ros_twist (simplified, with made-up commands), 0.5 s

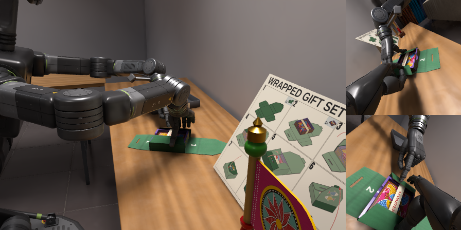R 592 -222 780, 0 0 -100, 50 87 0, 96, tips 15 -37 105, 21 125 111, 4 126 111, -12 126 108, -29 120 89. L 589 -102 791, 2 -21 -98, -9 97 -21, 0, tips 33 -78 95, 30 -110 121, 6 -40 64, -10 -38 58, -22 -37 55. Base. Camera 299 -1102 1211, 28 89 -35, 95 -31 -2

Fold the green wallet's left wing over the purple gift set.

right_twist: {linear: {x: -0.004, y: -0.005, z: 0.004}, angular: {x: 0.03, y: 0.00, z: 0.00}}
right_gripper: {position: 0.096}
right_thumb: {thumb_x: 0.000, thumb_y: 0.000, thumb_z: 0.000}
right_index: {index_x: 0.000, index_y: -0.017, index_z: 0.014}
right_middle: {middle_x: 0.000, middle_y: -0.016, middle_z: 0.015}
right_ring: {ring_x: 0.000, ring_y: -0.017, ring_z: 0.014}
right_little: {little_x: 0.002, little_y: -0.019, little_z: 0.016}
left_twist: {linear: {x: -0.004, y: -0.006, z: 0.007}, angular: {x: 0.00, y: 0.00, z: 0.00}}
left_gripper: {position: 0.000}
left_thumb: {thumb_x: 0.000, thumb_y: 0.000, thumb_z: 0.000}
left_index: {index_x: -0.002, index_y: 0.001, index_z: 0.000}
left_middle: {middle_x: 0.000, middle_y: 0.000, middle_z: 0.000}
left_ring: {ring_x: 0.000, ring_y: 0.000, ring_z: 0.000}
left_little: {little_x: 0.000, little_y: 0.000, little_z: 0.000}
cmd_vel: {linear: {x: 0.000, y: 0.000}, angular: {z: 0.000}}
